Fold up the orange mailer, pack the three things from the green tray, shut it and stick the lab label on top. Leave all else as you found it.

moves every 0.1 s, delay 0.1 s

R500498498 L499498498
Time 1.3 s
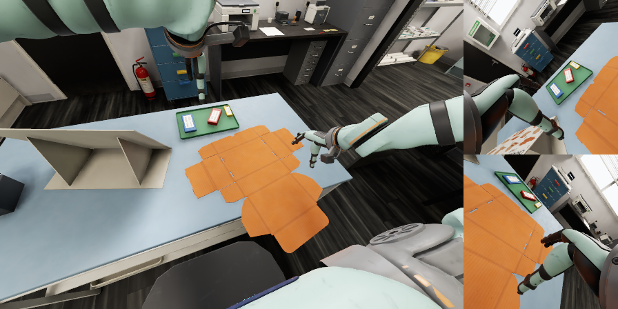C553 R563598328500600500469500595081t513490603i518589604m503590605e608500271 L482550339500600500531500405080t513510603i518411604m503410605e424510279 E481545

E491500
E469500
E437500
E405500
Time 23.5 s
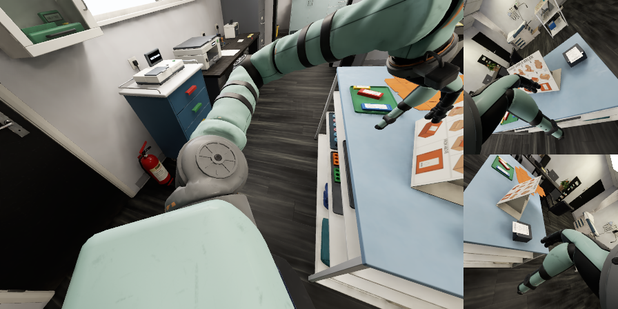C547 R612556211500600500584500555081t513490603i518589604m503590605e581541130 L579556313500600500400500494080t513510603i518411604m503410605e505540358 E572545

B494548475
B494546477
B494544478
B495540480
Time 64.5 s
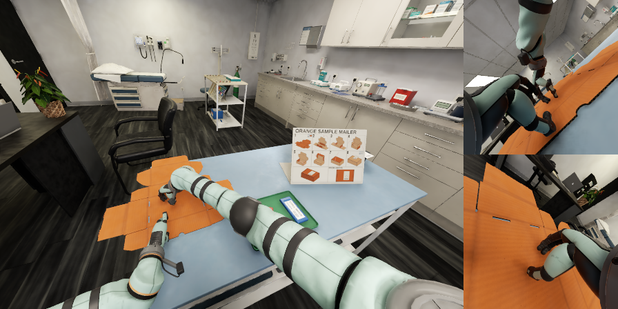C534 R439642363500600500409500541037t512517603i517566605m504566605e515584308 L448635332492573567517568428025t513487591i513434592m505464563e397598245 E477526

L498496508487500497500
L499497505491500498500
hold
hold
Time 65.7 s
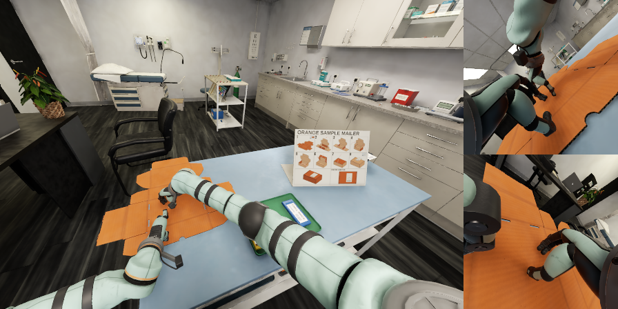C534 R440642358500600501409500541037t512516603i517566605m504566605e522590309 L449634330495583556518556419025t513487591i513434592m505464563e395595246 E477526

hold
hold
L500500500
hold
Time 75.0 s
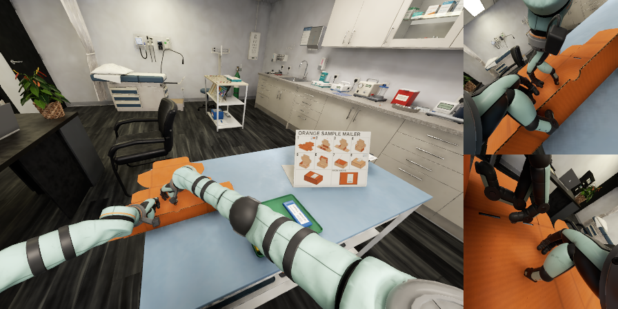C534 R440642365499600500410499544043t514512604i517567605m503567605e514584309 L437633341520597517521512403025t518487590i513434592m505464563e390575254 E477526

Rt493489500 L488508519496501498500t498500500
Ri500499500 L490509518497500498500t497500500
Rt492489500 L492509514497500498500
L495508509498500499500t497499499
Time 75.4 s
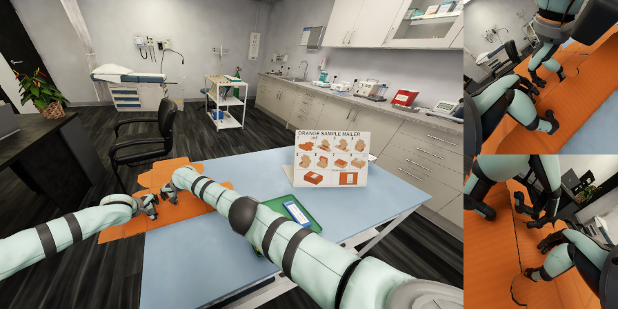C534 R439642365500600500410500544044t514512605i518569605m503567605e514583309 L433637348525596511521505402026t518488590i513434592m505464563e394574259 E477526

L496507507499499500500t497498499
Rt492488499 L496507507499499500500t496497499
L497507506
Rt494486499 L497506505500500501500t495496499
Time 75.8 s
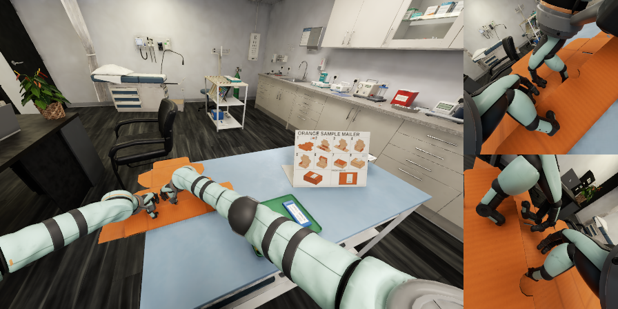C534 R439642365500600500410500544042t512513605i518568605m503568606e514584309 L432638351526596508521503402028t519490590i513434592m505464563e395574261 E477526

Lt494495499
Lt494495498
Rt495487499 Lt494494498
Rt496487499m501500500 Lt493494498
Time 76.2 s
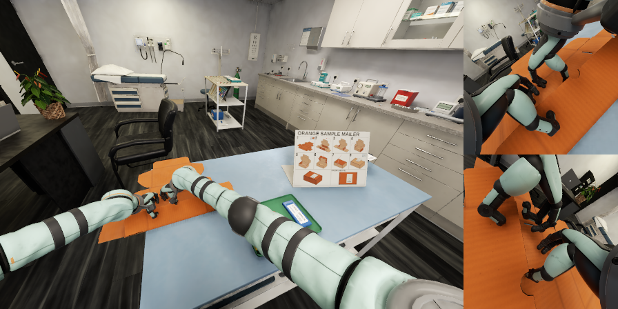C534 R439642365500600501410499544044t511511605i518568605m503568605e514584309 L432638351526596508521503402027t519489590i513434592m505464563e395574261 E477526

Lt493494498
Rt497487499 Lt493494498
Rt498487499
Lt493494498
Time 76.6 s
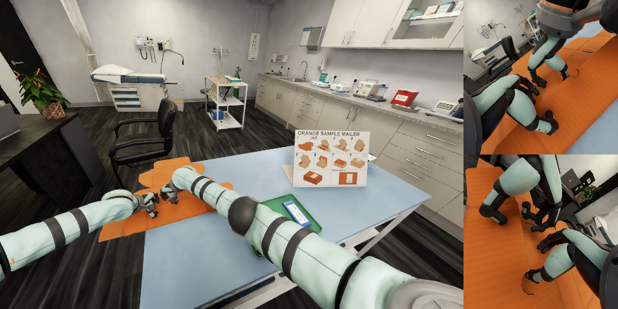C534 R439642365500600501410499544045t510511604i518568605m504568605e513584309 L432638351526596508521503402026t518488590i513434592m505464563e395574261 E477526

Rt499487499
Rm500499500
Rt500488499
Rt501490500
Rt501491500 Lt493495498
Rt502493501i500499501
Rt503494501m499498501
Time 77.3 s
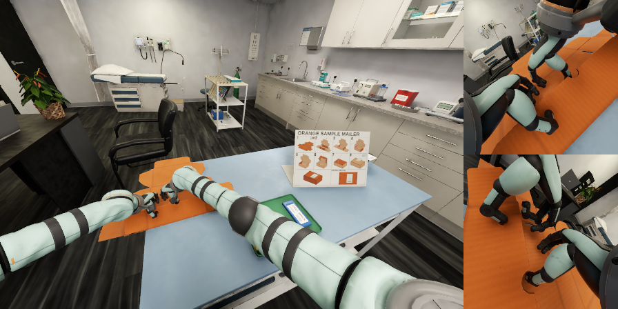C534 R439642365499600501410499543047t510509604i518569605m504568605e514584309 L432638351526596508521503402025t517487590i513434592m505464563e395574261 E477526

Rt503495500 Lt493495498
Rt504495500i499498500
Rt504496500
Ri500497500
Rt505497500 Lt494496499
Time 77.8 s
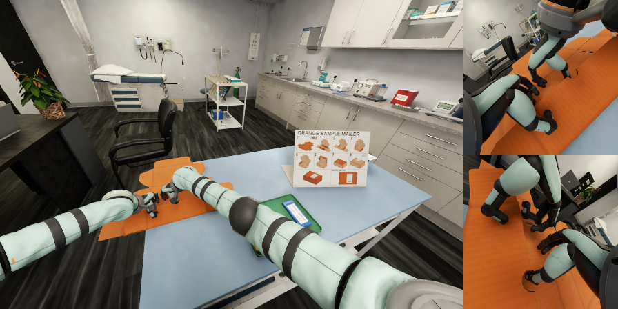C534 R439642365499600501410498543047t511509604i518569606m503568605e514584309 L432638351526596508521503402024t516486590i513434592m505464563e395574261 E477526

Rt505498500
Ri500496499
Rt505499501 Lt494497499
Rt506500501m500499500
Ri500499500m500499500 Lt493497499
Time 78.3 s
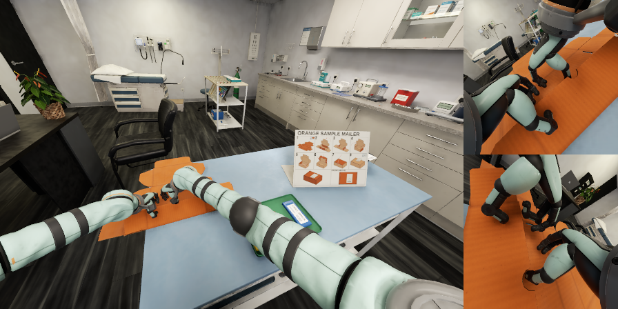C534 R440642365499600501410499543045t511509604i518565605m504568605e514584309 L432638351526596508521503402025t517487590i513434592m505464563e395574261 E477526

Rt506500501i500502500
Rt506500501
Rt506500501
Rt506500501i500502501
Rm499497501
Rt506500501m499497500
Ri500501500 Lt493497499
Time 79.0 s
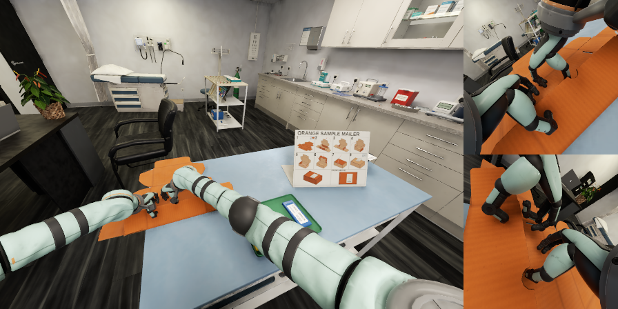C534 R440642365500600501410499543044t512511604i518567605m503568605e514584309 L431638351526596508521503402025t516487590i513434592m505464563e395574261 E477526

hold
Rm500499500 Lt493497499
Rt506500500m501500500
Rm501501500
hold
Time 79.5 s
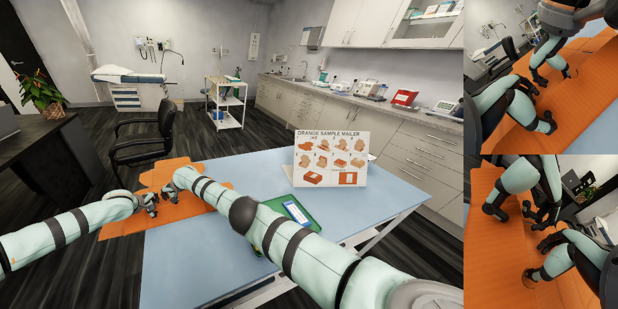C534 R440642365500600501410500543043t512511604i518568605m503566605e514584309 L431638351526596508521503402025t516487590i513434592m505464563e395574261 E477526

hold
Rt507499501 Lt493498500
Rm500501501
hold
Rm500502501
Lt493497499
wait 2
Ri499500500
Rm499503500
hold
Ri500499500
hold
Rt506498500 L496505501
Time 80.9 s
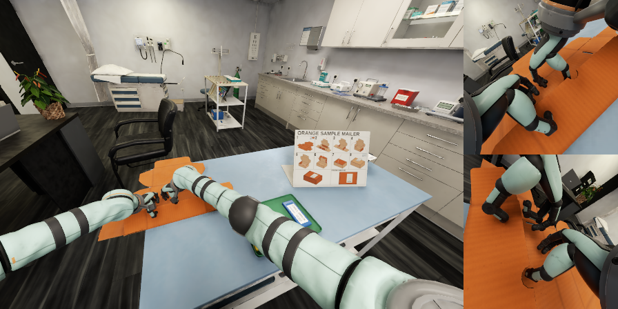C534 R440642365500600500410500543044t513512605i517568605m503569605e513584309 L431638351526596508521503402026t515487590i513434592m505464563e395574261 E477526

L498501497501500501500t492497499
Rm500501501 L500497493503500502500
Rm500501501 L503493490504500502500
Rt506500501m500501501 L506490486504500503500e490497491
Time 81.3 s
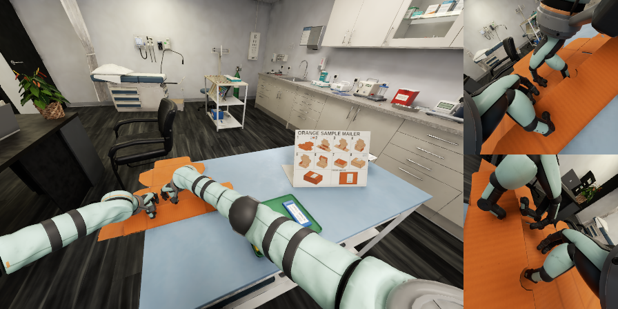C534 R440642365500600500410500543045t513509604i518566605m503568605e514584309 L432636348524597511521506402024t510485590i513434592m505464562e392574258 E477526

Rt506501501i500502501 L509492484504500504500t501500501
Rt505502501 L511494485505500504500t505502501
Ri500503500 L512496488505500504500
Rt505502500i499503500 L512496490503500504500t505502501
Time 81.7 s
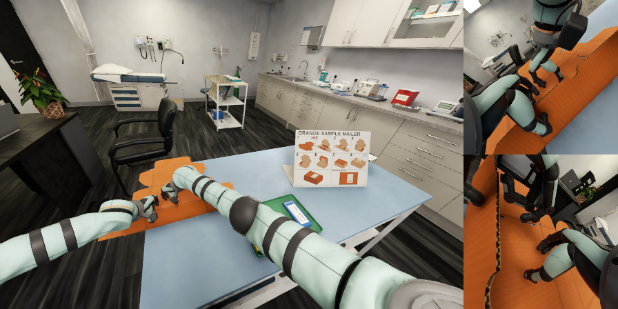C534 R440642365500600500410500543044t513509605i518566605m503567605e514584309 L437632341517597519520515403024t512486590i513434592m505464562e390575254 E477526

Rt505503500i499504500 L508490494502500503500t502501500
Rm500502501 L502483497
L497478497
L492475496
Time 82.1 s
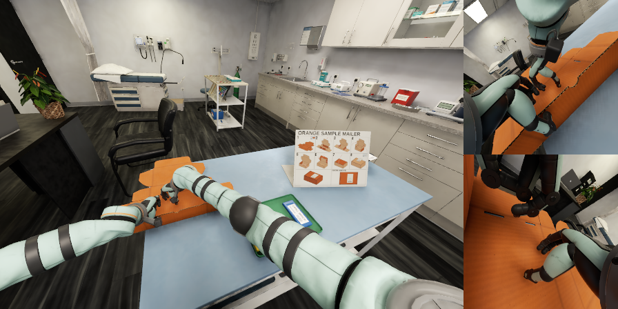C534 R440642365500600500410500543045t513510604i517567605m503568605e514584309 L439627339514597521520518404025t514487590i513434592m505464562e388573253 E477526

Rt505504500 L483475495
L477478494e486478488
Rt504504500i500503500m501502501 L483487496
hold
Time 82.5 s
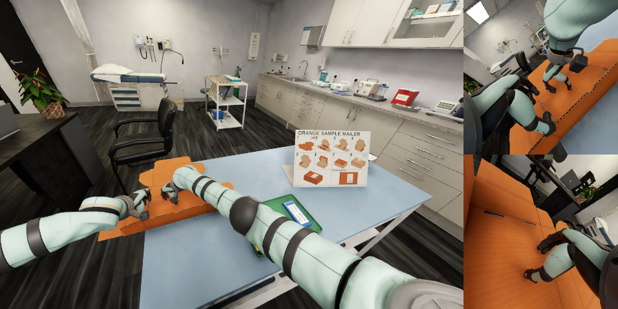C534 R440642365500600501410499543045t513510604i517567605m503568605e515584309 L431617337515597521520518404025t514487590i513434592m505464562e383565249 E477526

hold
Rt504505501i500503501
hold
Rt503505501
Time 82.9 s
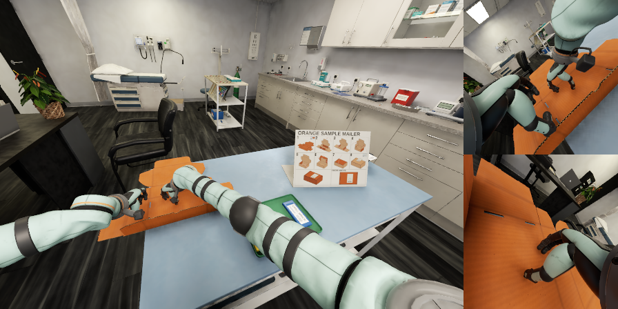C534 R440642365500600501410499543045t514510605i517568606m504568605e514584309 L431617337515597521520518404025t514487590i513434592m505464563e382565249 E477526

Rm500501501 L499501501
Rt503505500 L498502501
L498501501
Rt502505500i501503500m499501501
hold
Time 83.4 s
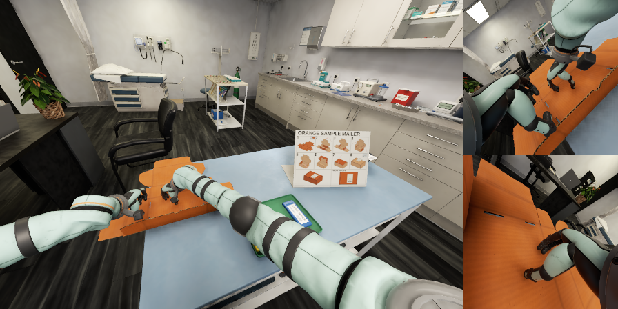C534 R440642365500600501410500543046t513510605i518569606m503568606e514584309 L430617337515597521520518404025t514487590i513434592m505464563e382565248 E477526

Rt502506500
Rt502506499i501502499 Lt500500501i500499501
Rm500501500 Lt500503506i500495507m500499508
Lt501510511i501486512m499489527
Rt502507500i500499500 Lt501518512i502483511m498465540
Ri499498500 Lt501520507i504483505m499454533
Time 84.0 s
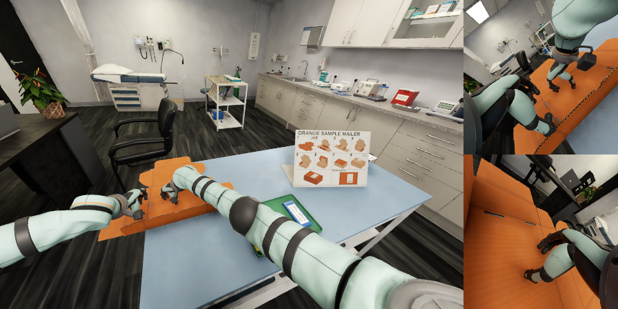C534 R440642365500600501410500543047t513509604i519570605m503568605e514584309 L430617337515597521520518404038t514493599i513424601m504461580e382565248 E477526

Rt502508500 Li504491501m500458517
Ri499497500m500501501 Lt498507500i503496500m500474503
Ri499497501 Li501499500m500488500
Rt502509500i499496501
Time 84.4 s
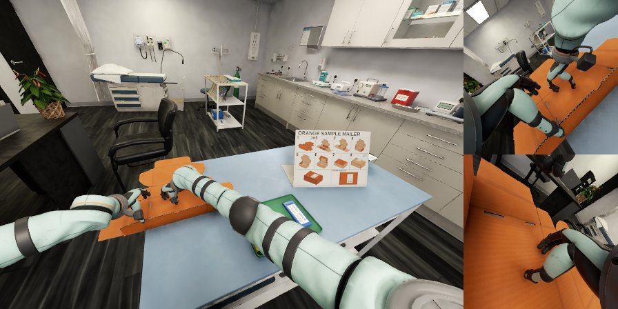C534 R440642365500600500410500543046t513510604i518570605m503568605e514584309 L431617337515597521520518404080t514510603i518411604m503414605e382565248 E477526

hold
Rm500502501
R503511495t502510500i500496500 L501500499
R505511492 L502500496
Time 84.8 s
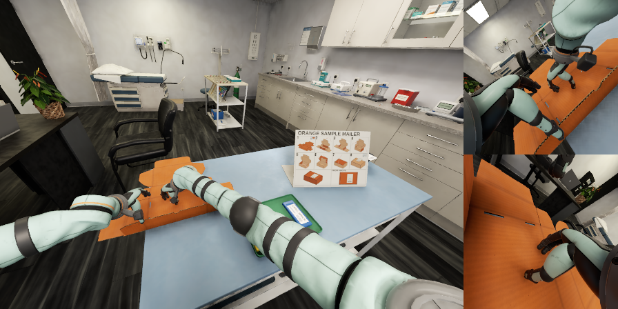C534 R440642365499600501410499543046t512510604i517569606m503568605e516585309 L431617337515597521520518404080t512510603i517411604m503411605e382565248 E477526

R506511489i500495500 L503500493
R506511487t504507500m501499501 L504499490
R505511486t506504500i500496499m502497500 L504499490
R505511486t508500500m502496500 L503499492
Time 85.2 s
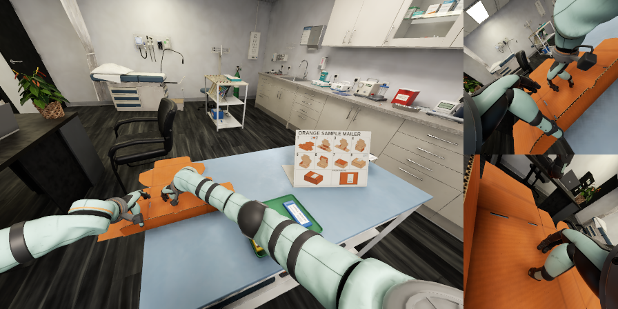C534 R442642361499600501410498544038t509519604i517568606m502572606e523591309 L432617332515597521520518404080t512510603i517411604m503411605e381565246 E477526

R504511489t508497501m502495500 L501499495
Rt508493502i501498500m501495501
Rt509490502i501499500m501494501
R503511496t509488502m501494501
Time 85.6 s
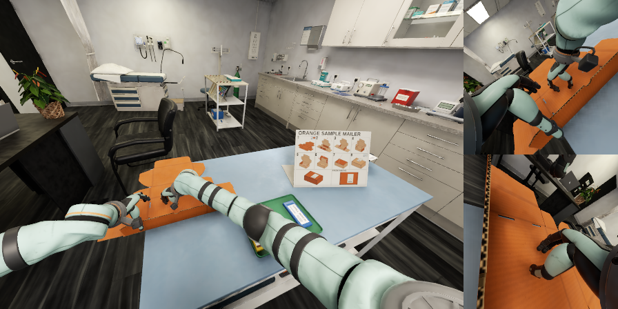C534 R442642359499600502410498543033t511521603i518564605m504570605e524592309 L433617331515597521520518404080t512510603i517411604m503411605e381565245 E477526

R503511496t510486502i500502501
Rt509485501i500503500m501494500
Rt509484501i500503500m501493500 L501499500
Rt508484501m500494500 L502498500
Rt507484500
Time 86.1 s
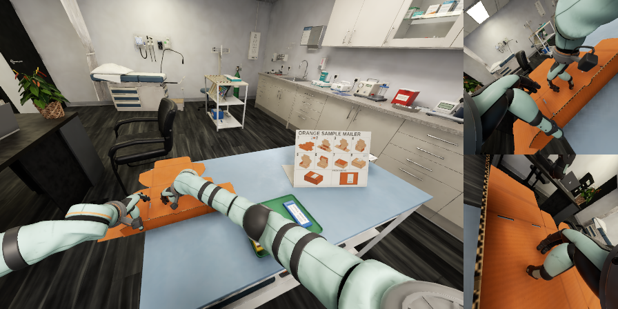C534 R442642359499600501410499543037t514517604i518567605m504567605e524592309 L433617331515597521520518404080t512510603i517411604m503411605e381565245 E477526

hold
Rt507484500m500497500
Rt504486500
R504510497t502490500m500498500 L501498500
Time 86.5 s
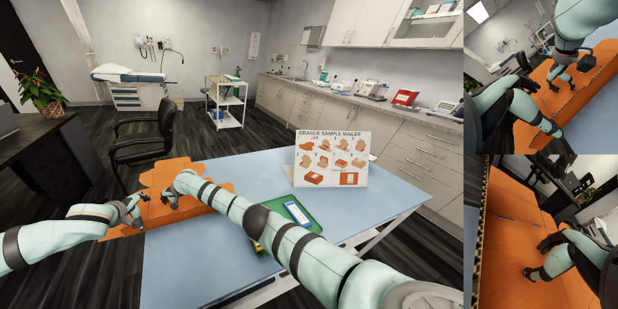C534 R442642359499600501410499543046t518508604i518568605m504566605e524592309 L433617331515597521520518404080t512510603i517411604m503411605e381565245 E477526

R504509497t501492501m500498501e503507502 Le499501502
Rt499493501e506513505 Le497504503
R504510498t499494501m500499501e506517506 Le497506504
R505511499t498494500e506517505 L501499501e497506503
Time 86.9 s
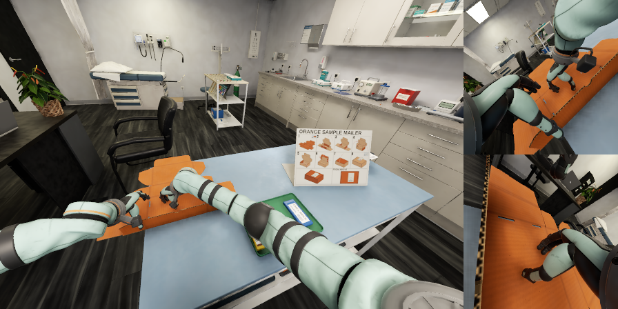C535 R443639357499600501410499543045t517509605i518568605m503566605e527592310 L434614329515597521520518404080t512510603i517411604m503411605e381563245 E477526

R505512498m500500501e504513502 L500500501e498505502
Rt496495500m500500501e502508499
R505511499m501501501
Rt495496500
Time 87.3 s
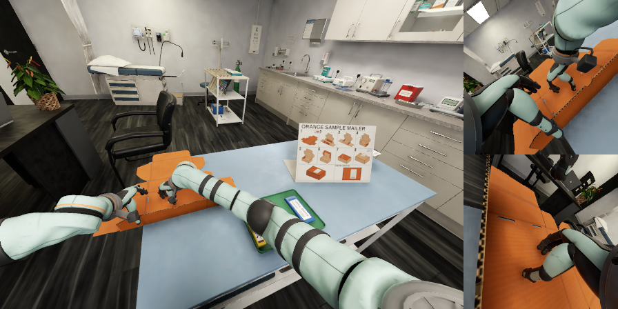C536 R443636355500600501410499544045t517509605i518568605m503566605e528591309 L434611328515597521520518404080t512510603i517411604m503411605e381561244 E477526

hold
Rt494496500m501501500
R504512499t493496500 L499502496498499497500t500495501i500509501m500505500
R504514499t492497500m501502501 L494506488495498491500t500490501i500515501m500510500
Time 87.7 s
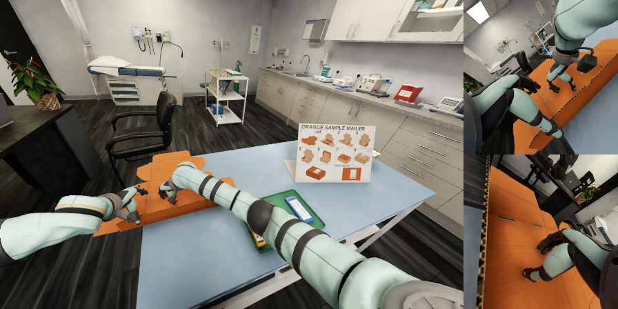C535 R443636355500600500410499544045t516510604i518568605m504567605e528591310 L434611327517597520521516404080t513510604i517413604m503411605e380561243 E477526

R504516500t492497500 L488509479494496489500t500488501i500515501m500512500
R504518500t492497500 L484510471496494490500t500487500i500513500m500512500
R505519500t491498500 L482511468498493493500t500488500i500512500m500512500
Rt491498500 L482514471499493496500t500488500i500505500m500512500
